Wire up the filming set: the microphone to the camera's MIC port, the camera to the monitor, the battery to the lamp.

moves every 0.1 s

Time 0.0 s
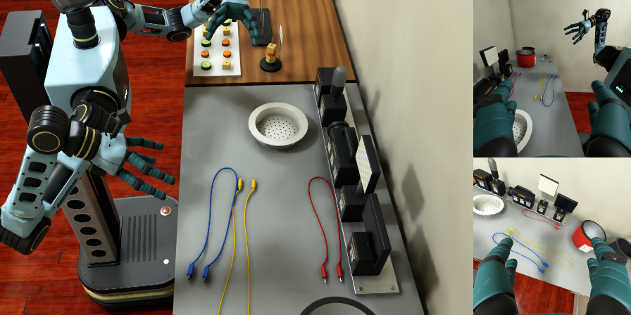C550 R461690395580560506529469410112t519434631i519566631m481566631r481434631e383725383 L497703525492522403401489506112t519566631i519434631m481434631r481566631e448744595

R498499501 L498499501
hold
hold
L499500500
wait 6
R500499501
R505497504501497499500
R512493508502494498500e503493496
R523488515505489496500e506487493
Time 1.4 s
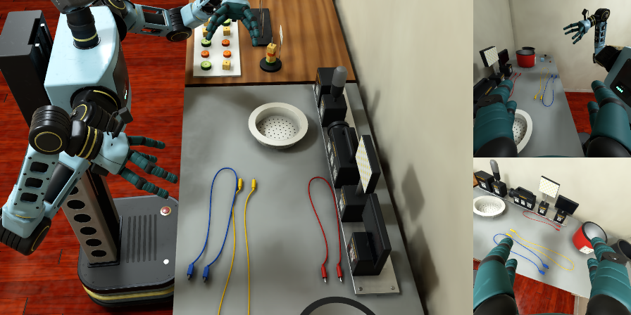C550 R463689396580559508531470410112t519434631i519566631m481566631r481434631e384725382 L497703525492522403401489506112t519566631i519434631m481434631r481566631e448744595

R534483522508484494500e508481491
R545479529512481493500e513475488
R556476534517478491500e520472486
R566475537523478490500e528470485
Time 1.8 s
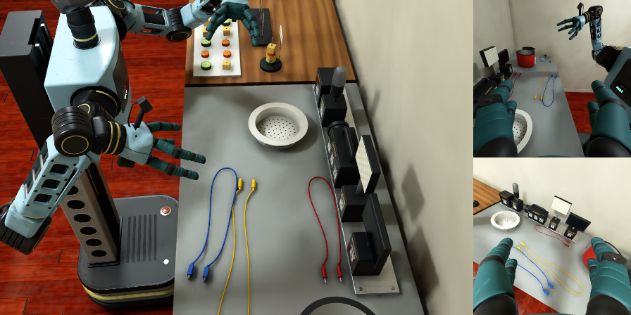C550 R476683404580552530547477415112t519434631i519566631m481566631r481434631e388717378 L497703525492522403401489505112t519566631i519434631m481434631r481566631e448744595

R577475536530480490500e533468485
R589480532536485491500e542470485
R602491523541493492500e548473488 Le500499500
R615510509544502495500e555480491
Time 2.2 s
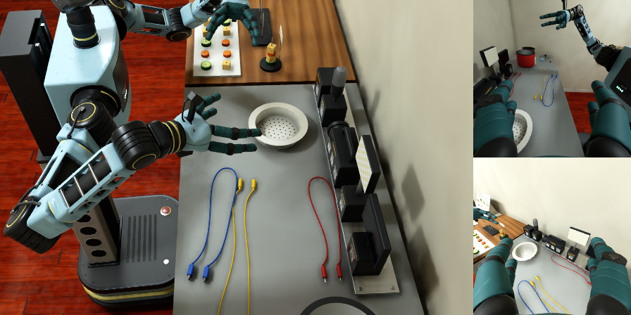C550 R502676416575529560562502422112t519434631i519566631m481566631r481434631e401707374 L497703525492522403401489505112t519566631i519434631m481434631r481566631e448743595

R626537492546514499500e559487495
R631571474544526504500e564498498
R625600462539537508500
R609604463532543506500
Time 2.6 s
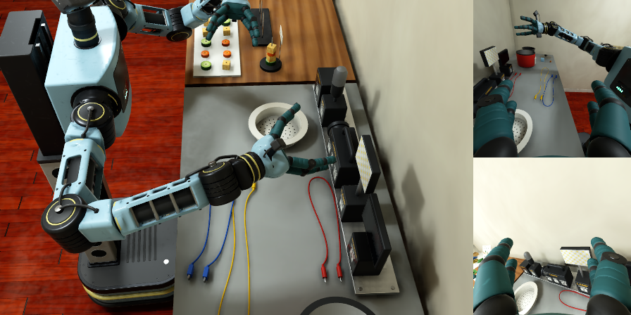C550 R543692412585503553547541422112t519434631i519566631m481566631r481434631e421704372 L497703525492522403401489505112t519566631i519434631m481434631r481566631e448743595

R587573478526543499500e564528514 Le500501500
R564525497525541488500e563536520 L498499502
R542489504528541482500e557544525
R521473497534542480500e551549530
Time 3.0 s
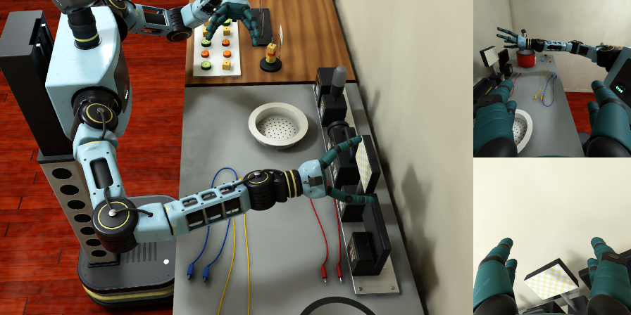C550 R568706407599487511517563424112t519434631i519566631m481566631r481434631e441714377 L497703525492522403401489505112t519566631i519434631m481434631r481566631e448743595

R503481481540544484500e542552533
R489504462547544491500e534551534
R480532450555543499500e526544532
R475556451561541505500e522534529
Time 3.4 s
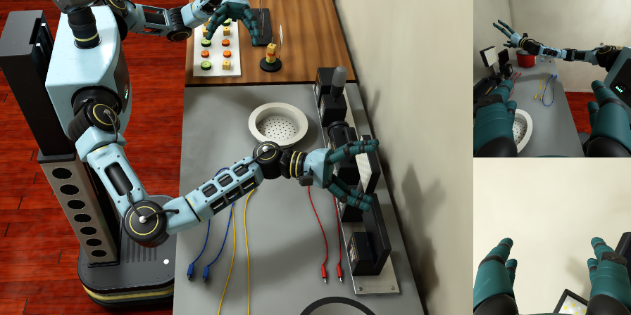C550 R568703397590483459497591458112t519434631i519566631m481566631r481434631e451728387 L497703525492522403401489505112t519566631i519434631m481434631r481566631e448743595

R471571462563537509500e520524526
R469575478560534512500e517516522
R467571494553530513500e516510519
R468561505545526514500e514506516
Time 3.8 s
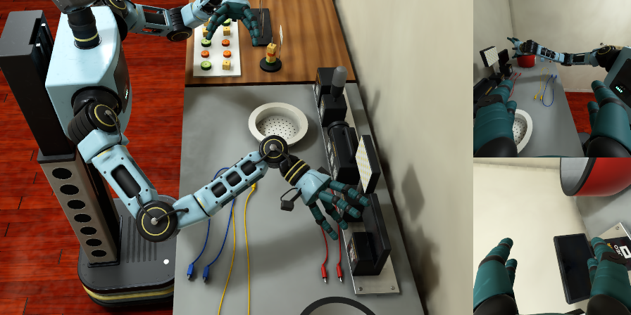C550 R559727387568529432483595524112t519434631i519566631m481566631r481434631e456734393 L497703525492522403401489506112t519566631i519434631m481434631r481566631e448743595

R470549511536522513500e512504513
R475535512528517511500e510503511
R481523510519512508500e508501508
R488512507511507505500
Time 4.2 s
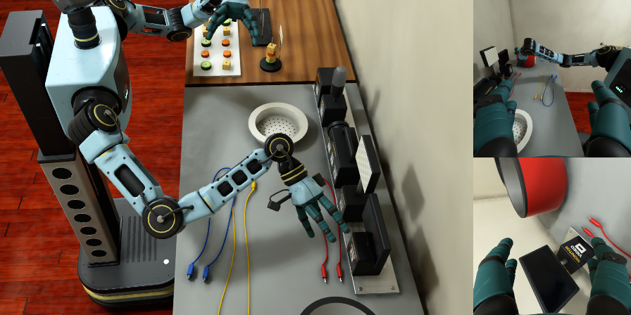C550 R551741390548559436480579558112t519434631i519566631m481566631r481434631e459736396 L497703525492522403401489505112t519566631i519434631m481434631r481566631e448743595

hold
hold
hold
hold
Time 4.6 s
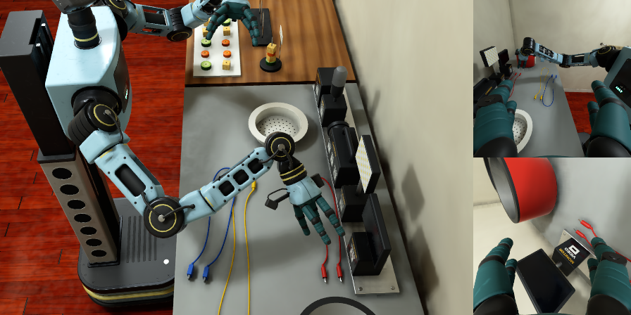C550 R549743391545563437480576562112t519434631i519566631m481566631r481434631e459736397 L497703525492522403401489506112t519566631i519434631m481434631r481566631e448743595

hold
hold
R498499500
hold
hold
R498498501
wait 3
R500500499
R506503495498502501500
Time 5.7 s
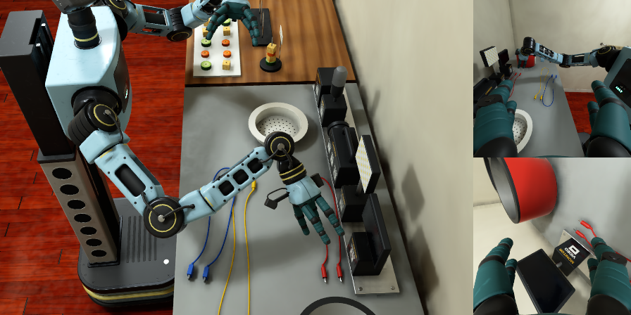C550 R549743391545563437480576562112t519434631i519566631m481566631r481434631e459736396 L497703525492522403401489506112t519566631i519434631m481434631r481566631e448743595

R513508489497504501500
R522516483494507502500
R529523478492509502500
R532531478491510502500
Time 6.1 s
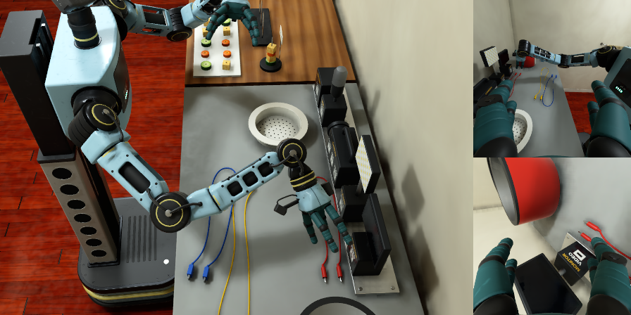C550 R555747386540561431483578560112t519434631i519566631m481566631r481434631e463735401 L497703525492522403401489505112t519566631i519434631m481434631r481566631e448743595

R530537480490511502500
R523539485491509501500
R515538490492507501500
R508532495
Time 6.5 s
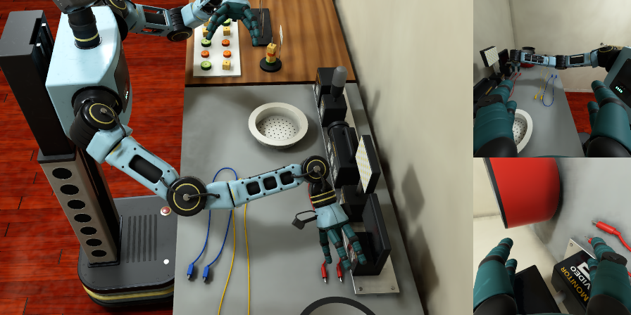C550 R564759380530555422487583554112t519434631i519566631m481566631r481434631e471734411 L498703525492522403401489505112t519566631i519434631m481434631r481566631e448743595

R503524497
R500515499
R499508500
R496504500
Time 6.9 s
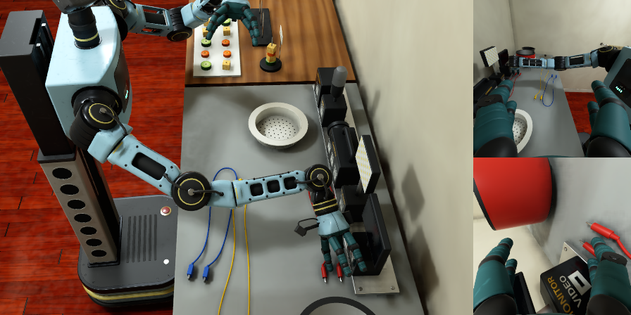C550 R565765380529553420488585552112t519434631i519566631m481566631r481434631e472735414 L497703525492522403401489505112t519566631i519434631m481434631r481566631e448743595

R493501500
R488500500
R484499501
R478499501
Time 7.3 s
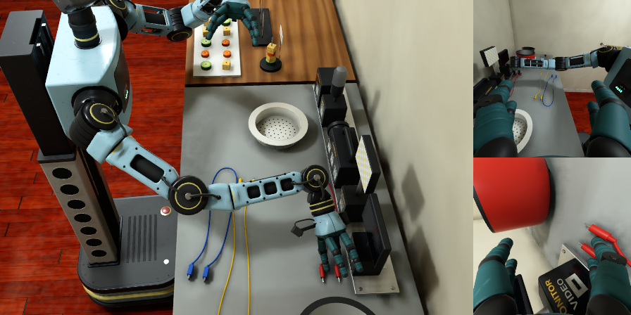C550 R562766380529553420488585552112t519434631i519566631m481566631r481434631e470737412 L497703525492522403401489506112t519566631i519434631m481434631r481566631e448743595

R473499502
R469499503
R466500504
R465500506
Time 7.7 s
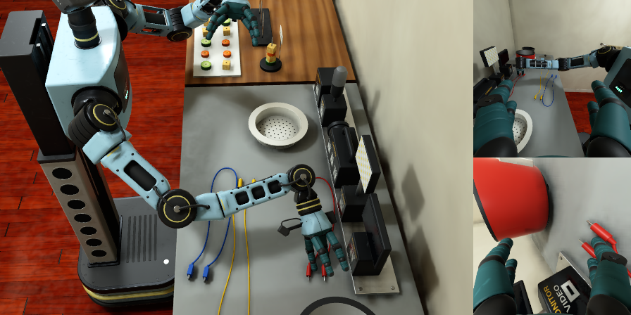C550 R553766380530553421488585552112t519434631i519566631m481566631r481434631e463740404 L497703525492522403401489506112t519566631i519434631m481434631r481566631e448743595

R465500507
R468499507
R471499507
R478499506
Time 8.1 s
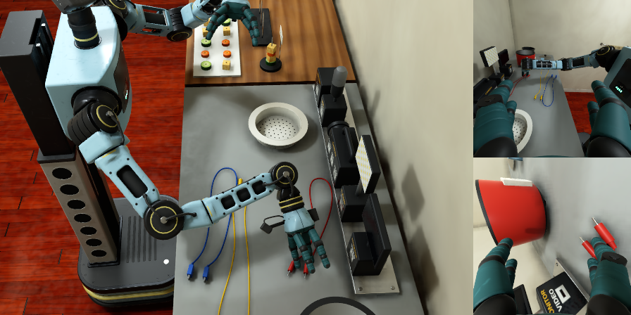C550 R543766382530553421488585552112t519434631i519566631m481566631r481434631e456742398 L497703525492522403401489506112t519566631i519434631m481434631r481566631e448743595

R483500505
hold
hold
hold
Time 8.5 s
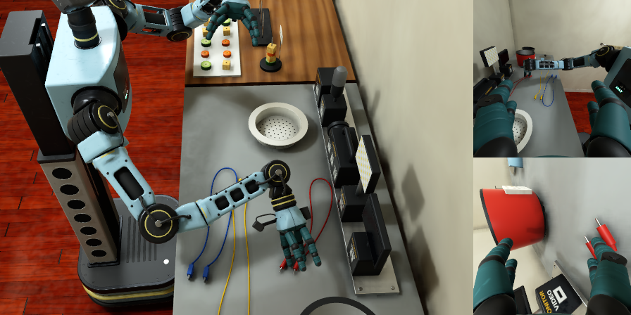C550 R539766383529553420488585552112t519434631i519566631m481566631r481434631e453743396 L497703525492522403401489506112t519566631i519434631m481434631r481566631e448743595

hold
hold
R495498500502504494500
R492498500504508488500
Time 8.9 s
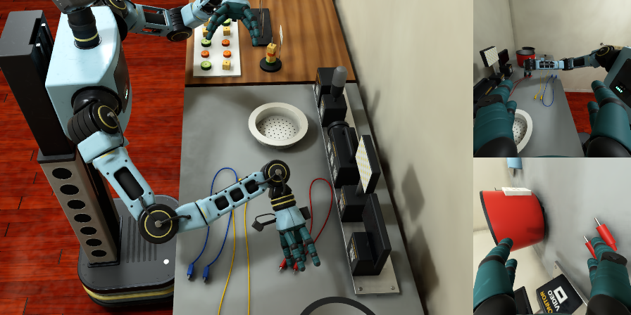C550 R539766383529553420491584553112t519434631i519566631m481566631r481434631e453743396 L497703525492522403401489506112t519566631i519434631m481434631r481566631e448743595

R489498500506511483500
R486499500507513481500
R482499501507513480500
R479500502507514480500
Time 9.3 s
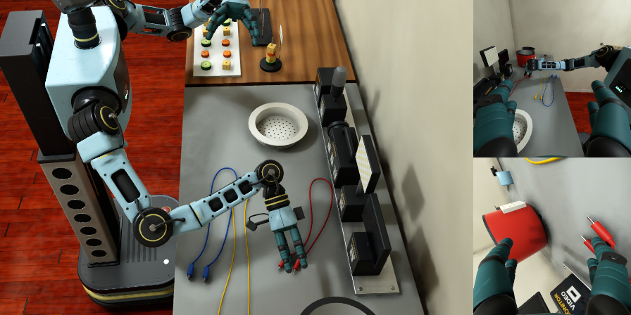C550 R535766383529553420516579559112t519434631i519566631m481566631r481434631e450744395 L497703525492522403401489506112t519566631i519434631m481434631r481566631e448743595

R475501505507514480500
R472502506507514480500
R473502507507513481500
R476503507506511483500
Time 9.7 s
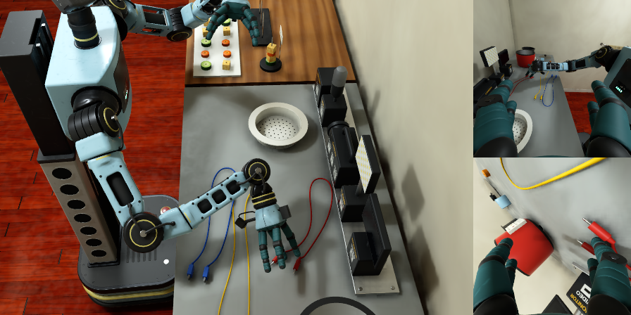C550 R527766385529553420541568561112t519434631i519566631m481566631r481434631e444747393 L497703525492522403401489506112t519566631i519434631m481434631r481566631e448743595

R483502505504508489500
hold
R495500501501502498500
hold
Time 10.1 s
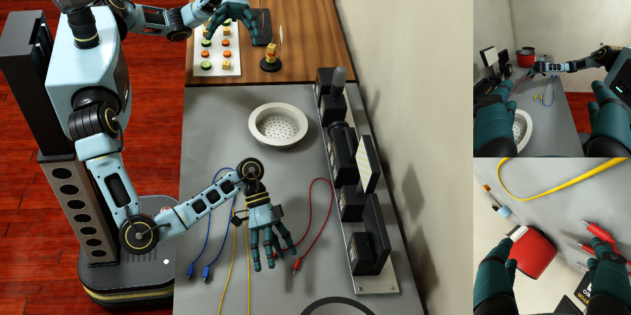C550 R524767386529553420549563560112t519434631i519566631m481566631r481434631e442749393 L497703525492522403401489506112t519566631i519434631m481434631r481566631e448743595

hold
hold
R501495501501503498500t500506500i500495500m500494500r500506500 L498492500
R502491501502507496500t500512500i500488500m500488500r500512500 L499483500
